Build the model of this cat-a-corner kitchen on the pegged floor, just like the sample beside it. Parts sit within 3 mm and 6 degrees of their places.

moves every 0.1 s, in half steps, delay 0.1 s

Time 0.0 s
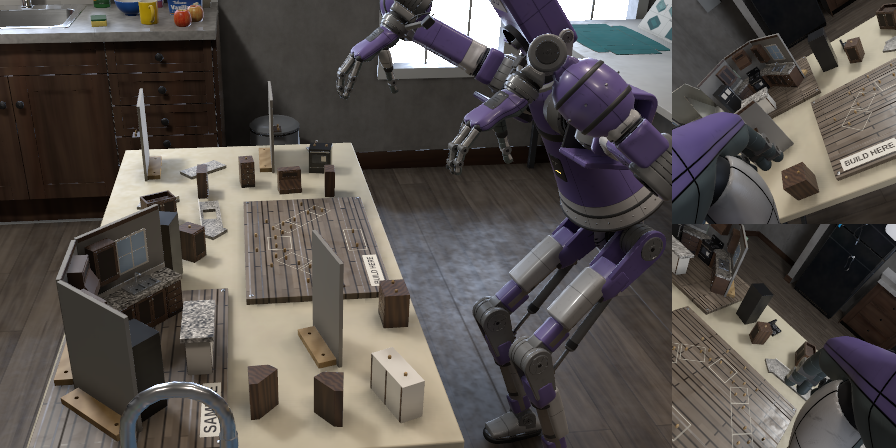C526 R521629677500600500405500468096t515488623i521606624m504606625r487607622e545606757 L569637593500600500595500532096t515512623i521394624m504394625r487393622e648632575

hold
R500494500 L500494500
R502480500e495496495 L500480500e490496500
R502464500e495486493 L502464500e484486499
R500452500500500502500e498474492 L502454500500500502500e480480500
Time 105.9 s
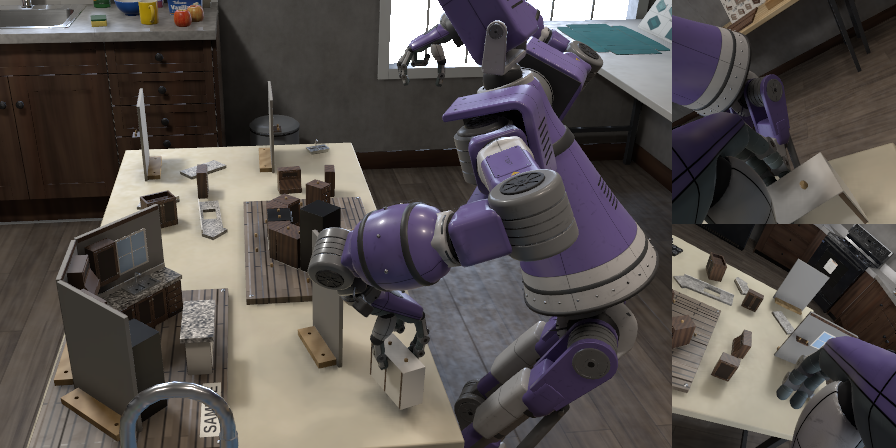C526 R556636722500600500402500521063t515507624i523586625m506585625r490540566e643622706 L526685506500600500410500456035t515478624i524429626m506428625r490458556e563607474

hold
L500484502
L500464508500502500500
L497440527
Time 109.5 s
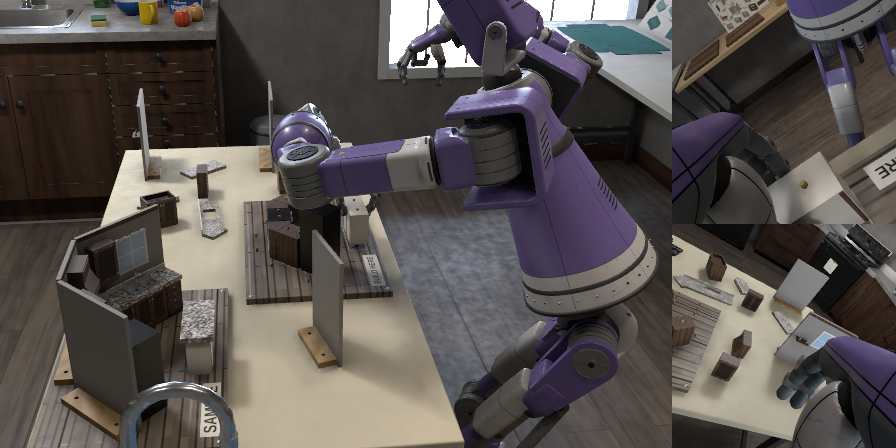C526 R556636722500600500402500521063t515507624i523586625m506585625r490540566e643623706 L514685642501600499401501488035t516478624i524429625m506429625r490456555e490636571

L500510500
L500508500
L500510500
L502510500
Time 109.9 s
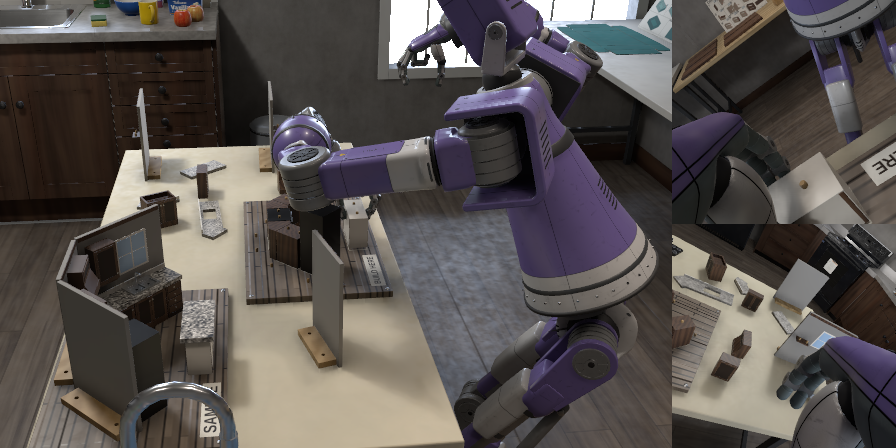C526 R556636722500600500402500521063t515507624i523586625m506585625r490540566e643623706 L514688642501600499401501488035t516478624i524429625m506429625r490456555e490637571

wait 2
Lt501483496i499508498m500507498
Lt500494499i500503499m500503499
L500500500t500501500i500499500m500499500
L500498500t500501500i500499500
L500486500t500501500i500498500m500498500
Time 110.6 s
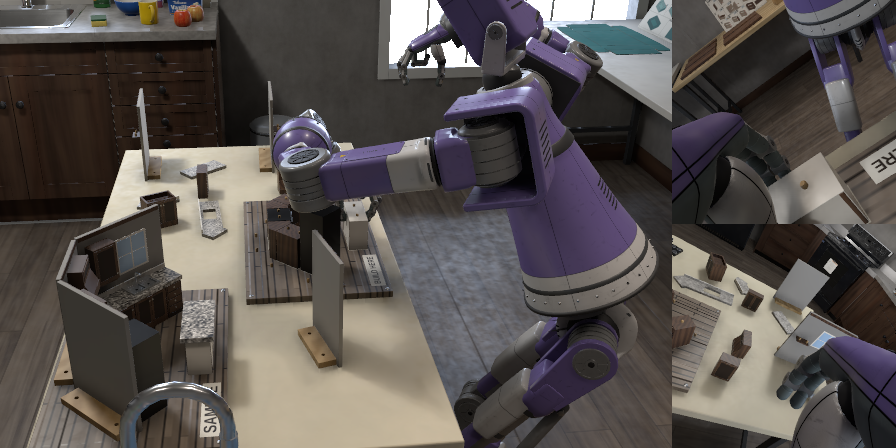C526 R556636722500600500402500521063t515507624i523586625m506585625r490540566e643623706 L514689642501600499401501488038t515480625i524428625m507428625r490456555e491637571

L498468498t500502500i500498500m500498500
L489448498500496500500t500505500i500494500m500494500r500501502
L477440496500490500500t500510500i500489500m500490500r500502506e488460490
L452450493500474500500t500512500i500487500m500487500r500503506e487466474
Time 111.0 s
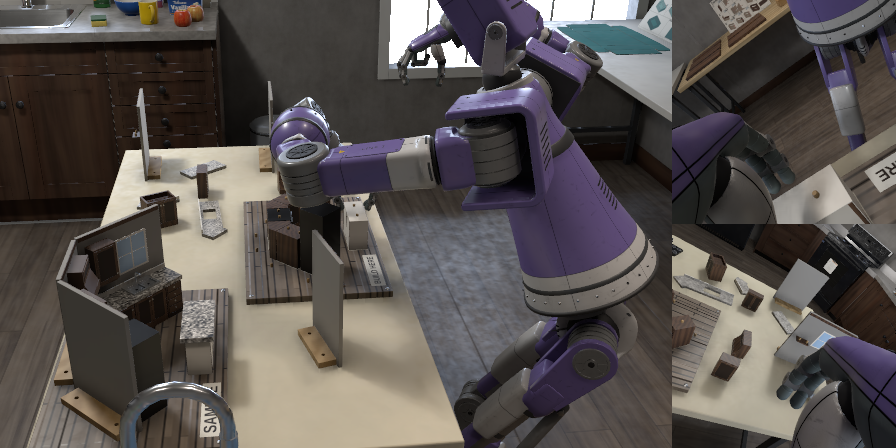C526 R556636722500600500402500521063t515507624i523586625m506585625r490540566e643623706 L512680642501600499401501486046t515484625i524423625m507423625r490457556e490634570

L425462490500454500500r500502507e488478458
L408476487500442500500r500501505e490486447
L400486487500434502500e491488445
L404494488500432500500r500500502e494492448
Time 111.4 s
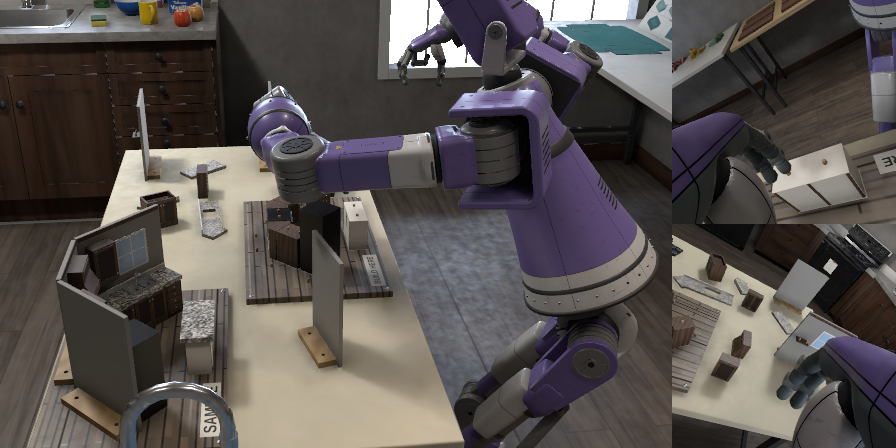C526 R556636722500600500402500521063t515507624i523586625m506585625r490540566e643623706 L495673640501600500412501452067t515494625i524412625m507412625r490460564e487629562

L404496488500432500500
L402498486500430502500
L402498486500430502500
L402500486500432502500
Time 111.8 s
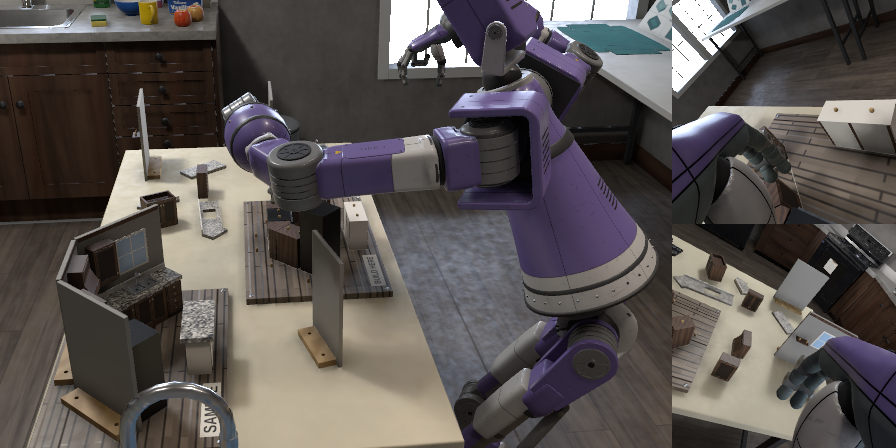C526 R556636722500600500402500521063t515507624i523586625m506585625r490540566e643623706 L473672637501600500449501414068t515494625i524412625m507412625r490460566e486627551

L402500486500432502500e498484480
L402502488500432502500e499482486
L402502486500430502500e498482492
L404506488498432502500
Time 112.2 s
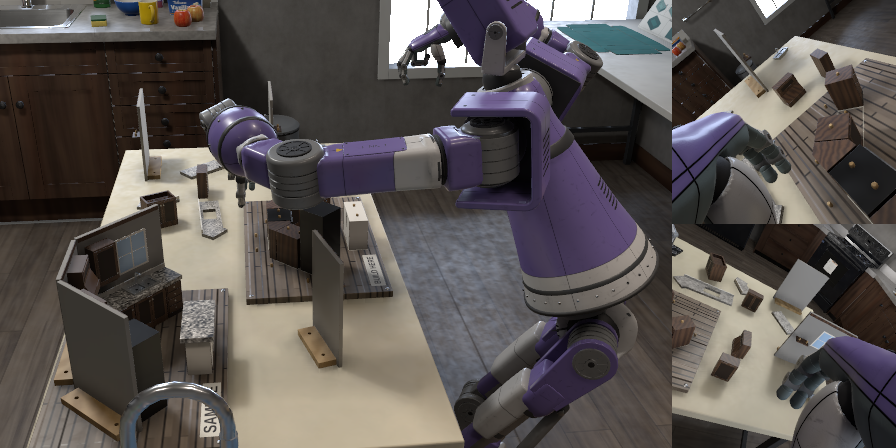C526 R556635722500600500402500521063t515507624i523586625m506585625r490540566e643623706 L451672634501600500500500400068t515494625i524412625m507412625r490460566e486625547

L404508488498434502500
L411514491500442502500
L419520491500454502500
L444526494498472500500
